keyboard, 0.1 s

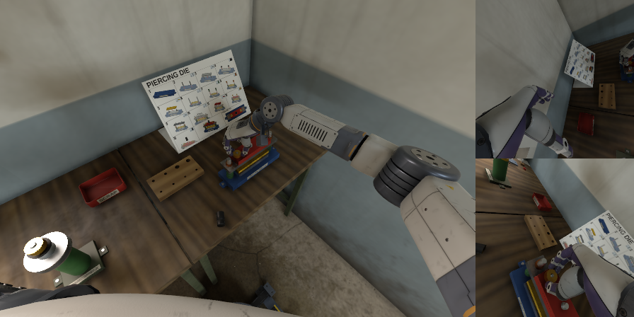R -2 531 465, -1 100 2, -96 -2 26, 22, tips 15 27 125, 24 64 126, 7 64 126, -10 40 66, -22 39 59. L -461 139 308, 0 100 0, -16 0 -99, 96, tips 15 12 123, 21 -106 124, 4 -106 125, -13 -107 122, -28 -104 102. Base. Head 9 51. Camera 1519, 0 77 63, 100 0 0

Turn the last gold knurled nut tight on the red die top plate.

R> f1 e6 x17 thumb 0 2 0 index 0 -1 0 middle -1 -1 0 ring 0 0 -2 little 1 0 -2
